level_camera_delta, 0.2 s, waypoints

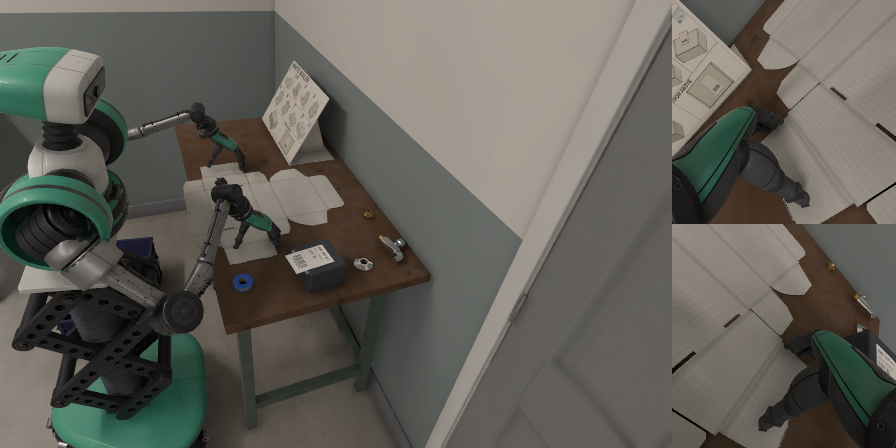R -173 868 968, -12 99 -8, 86 14 50, 96, tips 15 -12 123, 21 105 125, 4 107 125, -13 107 122, -28 104 102. L -346 868 1385, -14 99 -3, -96 -14 -24, 96, tips 15 12 123, 21 -105 124, 4 -107 125, -13 -107 122, -28 -104 102. Base. Camera 1771, 5 63 78, 100 -8 0

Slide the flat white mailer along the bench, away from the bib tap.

R464502494499500502500t500500500i500501500m500496501 L464501495500500502500t500500500i500500500m500503501 B500500500
